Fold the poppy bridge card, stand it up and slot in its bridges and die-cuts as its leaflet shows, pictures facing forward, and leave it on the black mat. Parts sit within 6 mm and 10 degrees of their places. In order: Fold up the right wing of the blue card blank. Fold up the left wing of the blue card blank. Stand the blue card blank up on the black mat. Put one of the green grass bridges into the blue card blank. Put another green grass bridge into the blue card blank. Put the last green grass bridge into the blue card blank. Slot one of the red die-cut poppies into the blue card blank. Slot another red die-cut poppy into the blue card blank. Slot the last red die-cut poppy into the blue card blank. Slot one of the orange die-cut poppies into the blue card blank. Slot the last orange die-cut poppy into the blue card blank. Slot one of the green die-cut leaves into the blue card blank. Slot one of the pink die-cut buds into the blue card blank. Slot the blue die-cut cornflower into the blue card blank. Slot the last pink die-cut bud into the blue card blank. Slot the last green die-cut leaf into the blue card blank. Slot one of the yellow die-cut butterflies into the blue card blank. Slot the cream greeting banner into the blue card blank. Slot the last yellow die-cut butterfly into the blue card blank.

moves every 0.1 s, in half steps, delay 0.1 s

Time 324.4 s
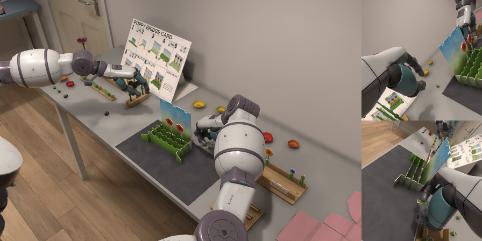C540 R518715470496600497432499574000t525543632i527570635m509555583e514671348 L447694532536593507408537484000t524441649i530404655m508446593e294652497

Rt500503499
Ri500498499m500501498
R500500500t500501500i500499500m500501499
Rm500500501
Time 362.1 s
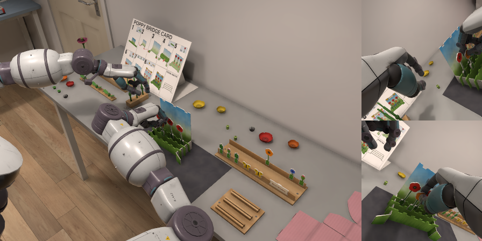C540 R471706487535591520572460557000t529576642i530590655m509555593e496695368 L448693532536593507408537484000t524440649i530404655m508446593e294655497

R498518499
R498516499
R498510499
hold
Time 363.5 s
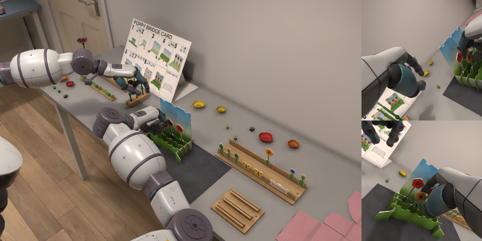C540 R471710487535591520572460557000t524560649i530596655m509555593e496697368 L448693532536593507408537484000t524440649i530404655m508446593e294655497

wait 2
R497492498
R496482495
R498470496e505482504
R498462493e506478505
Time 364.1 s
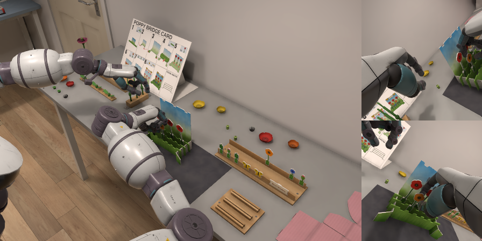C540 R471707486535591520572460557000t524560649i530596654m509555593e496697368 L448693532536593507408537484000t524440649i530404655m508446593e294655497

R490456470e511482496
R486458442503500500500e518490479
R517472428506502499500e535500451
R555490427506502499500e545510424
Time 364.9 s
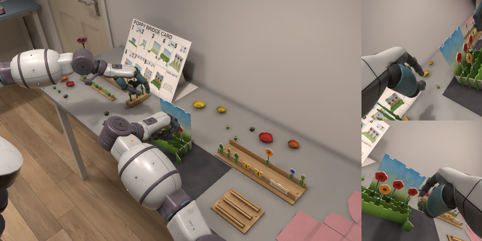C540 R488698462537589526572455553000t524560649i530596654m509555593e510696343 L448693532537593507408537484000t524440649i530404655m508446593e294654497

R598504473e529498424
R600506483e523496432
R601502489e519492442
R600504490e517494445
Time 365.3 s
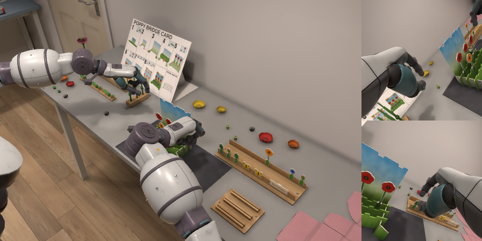C540 R507699458537589526572455553000t524560649i530596654m509555593e514695331 L448693532537593507408537484000t524440649i530404655m508446593e294654497

R600506490e514494448
R602504491e513492452
R602502491e510492457
R602504491e509494462
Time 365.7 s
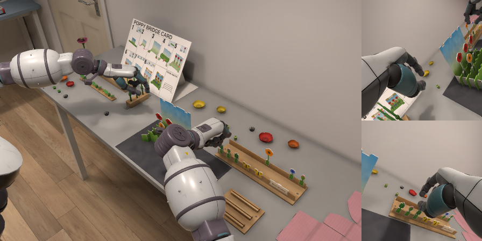C540 R529700455537589526572455553000t524560649i530596654m509555593e517693320 L447693532536593507408537484000t524440649i530404655m508446593e294654497

R602504491e508492466
R600506490e507492470
R601504489e505492474
R598510486e504496475
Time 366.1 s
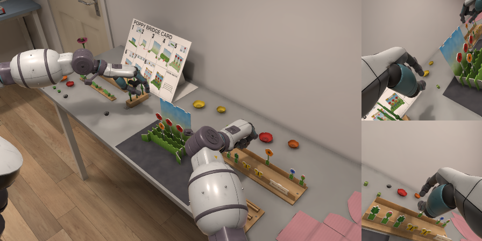C540 R551701453537590526572455553000t524560649i530596654m509555593e519691313 L448693532536593507408537484000t524440649i530404655m508446593e294655497

R585514484e502498477
R565518484e501500478
R537512490
R512504497
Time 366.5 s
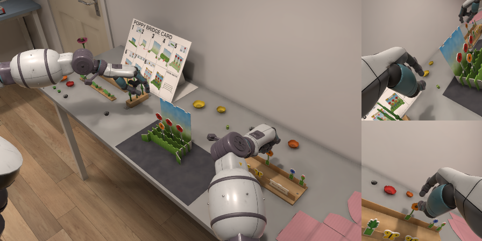C540 R568704449536589526572455553000t524560649i530596654m509555593e520690308 L448693532536593507408537484000t524440649i530404655m508446593e294654497

hold
hold
hold
hold
R502520501
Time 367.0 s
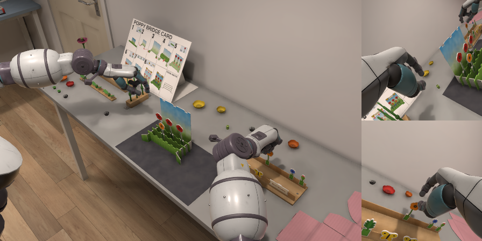C540 R568704449537589526572455552000t524560649i530596654m509555593e520690308 L447693532536593507408537484000t524440649i530404655m508446593e294654497

R504540501
R504548501
R502540501
R500524500
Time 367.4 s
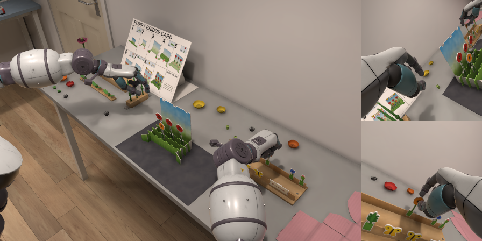C540 R569711449537589526572455552000t524560649i530596654m509555593e519694308 L448693532536593507408537484000t524440649i530404655m508446593e294654497

hold
hold
hold
Rt502511494i500496500
Rt503511495i501497501
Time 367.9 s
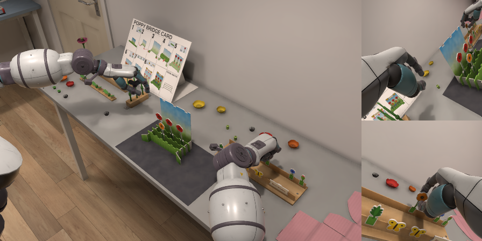C540 R569714449537589526572455552000t524560649i530596654m509555593e518696307 L447693532536593507408537484000t524440649i530404655m508446593e294654497

Rt503511495
Rt502510494i500497501
Rt502508495i500496500
Ri499496500
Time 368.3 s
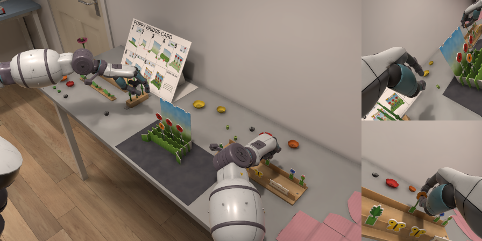C540 R569714449537589526572455552000t527572643i531593655m509555593e518696307 L448693532536593507408537484000t524440649i530404655m508446593e294654497

Rt502506496i500495500
Rt502507496
Rt501507496
Rt500506497
Rt499505498
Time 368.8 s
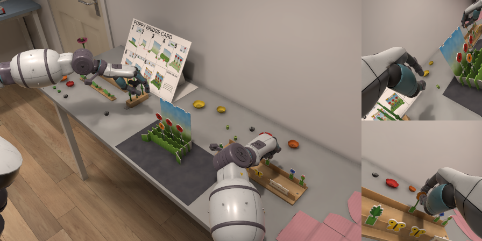C540 R569714449537589526572455552000t528576641i531591656m509555593e518696307 L447693532536593507408537484000t524440649i530404655m508446593e294654497

hold
R500500500
R500490500
R502480501e506484499
R502474501
R498468499
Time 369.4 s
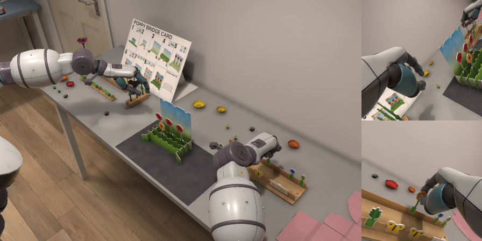C540 R569712449537589526572455552000t527576642i531591656m509555593e519694307 L448693532536593507408537484000t524440649i530404655m508446593e294654497

R488444493
R471424488t501500499e511466496
R441438498t502500498e508474503
R414468511t502499499e501492516
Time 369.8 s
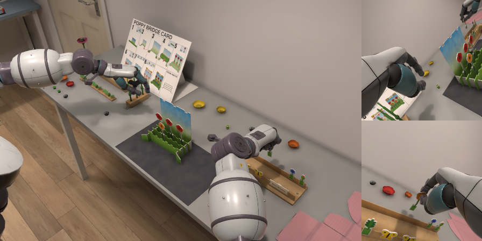C540 R566700448537589526572455552000t527576641i531591656m509555593e520689307 L448693532536593507408537484000t524440649i530404655m508446593e294655497

R402494521499498502500t502501498e495506526
R399504524t501502498e493512532
R399508524500498500500t501504498e492514537
R396508525e492512541
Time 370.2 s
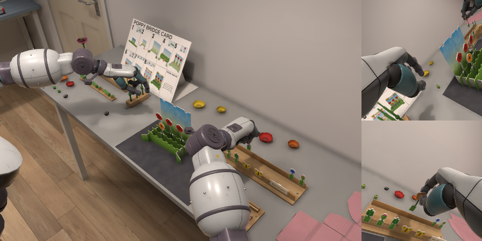C540 R546696452536589527572455553000t528574640i531590656m509555593e520689311 L447693532536593507408537484000t524440649i530404655m508446593e294654497

R398506523499498502500
R399504524
R399506524498498499500e487510553
R399506524498498499500e486506555
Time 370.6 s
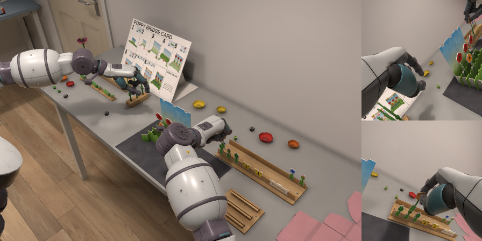C540 R524697457536589528571454554000t529575641i531590656m509555593e517692321 L448693532536593507408537484000t524440649i530404655m508446593e294654497

R400504523e483506560
R399504524499498502500e479510562
R398506523e476510565
R401506525500498500500e472508567
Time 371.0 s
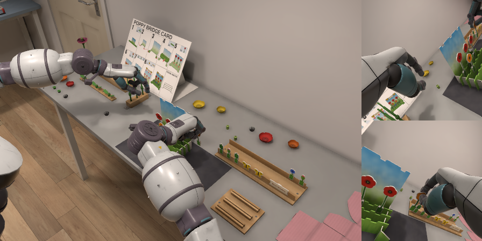C540 R502698462536589528570454555000t529575641i531590656m509555593e514694333 L448693532536593507408537484000t524440649i530404655m508446593e294654497

R409510534e470508570
R422516544e467508570
R457524553e471508556
R491528556499498502500
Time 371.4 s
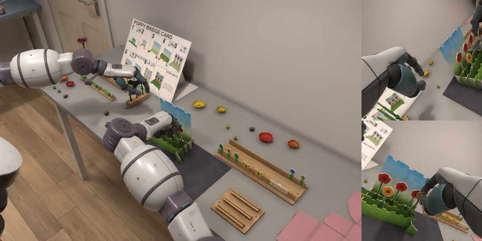C540 R482700470536589529570454555000t529575641i531590656m509555593e507696348 L447693532536593507408537484000t524440649i530404655m508446593e294655497

R505518536
hold
R500500500
hold
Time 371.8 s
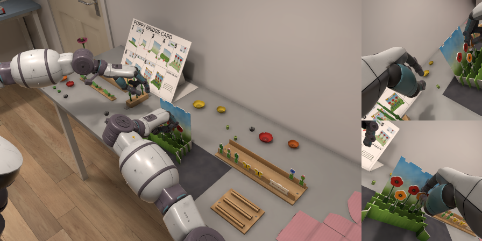C540 R481704478535589528569455556000t529575641i531590656m509555593e504697354 L448693532536593507408537484000t524440649i530404655m508446593e294654497

hold
hold
R501498498499504504500
R500494497496508509500
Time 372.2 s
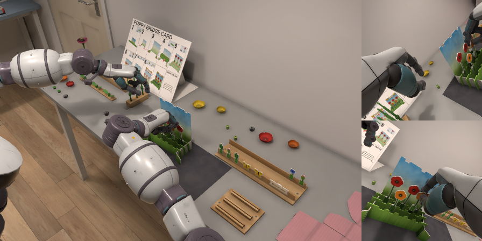C540 R481704478535589528570455556000t529575641i531590656m509555593e504698354 L448693532536593507408537484000t524440649i530404655m508446593e294654497

R497492498495510514500
R497494498495510514500
R497502498
R498508499
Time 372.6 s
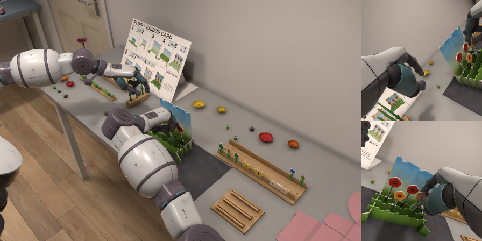C540 R480703477528593523577463552000t529575641i531590656m509555593e502698357 L447693532536593507408537484000t524440649i530404655m508446593e294654497

R503514500
R503514502
R505510506e502496501
R507504508
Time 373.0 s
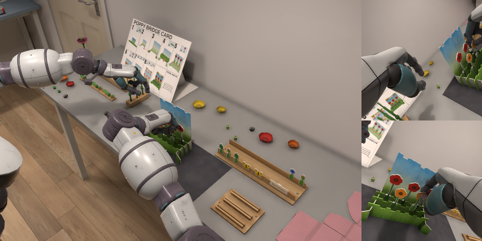C540 R481706477528593523577464552000t529575641i531590656m509555593e502700357 L448693532536593507408537484000t524440649i530404655m508446593e294654497

R505506504
R502512501
R500518500
R498518499
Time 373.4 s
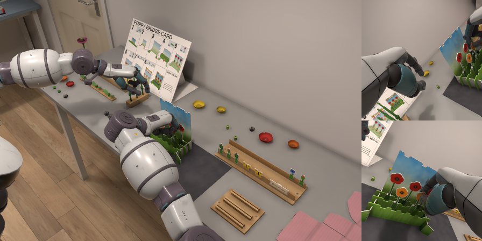C540 R481708478528593523577463552000t529575641i531590656m509555593e502700356 L448693532536593507408537484000t524440649i530404655m508446593e294654497

R498512499
hold
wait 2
Rt496489506i500505500
hold
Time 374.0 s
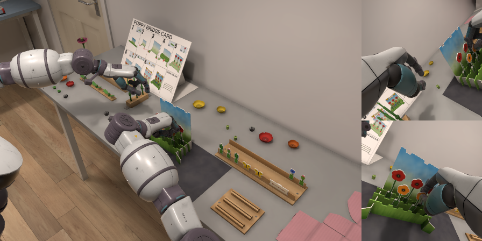C540 R481710478528593523577463552000t529575641i531590656m509555593e502701356 L448693532536593507408537484000t524440649i530404655m508446593e294654497

Rt495490506
Rt497490505i500503500
Rt499493503
Rt500496501i499502499
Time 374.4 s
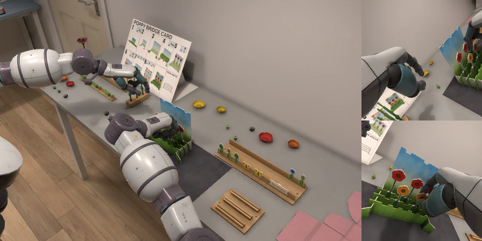C540 R481710478528593523577463552000t524563648i531595656m509555593e502701356 L448693532536593507408537484000t524440649i530404655m508446593e294654497

Ri499502499
hold
Ri500499499
hold
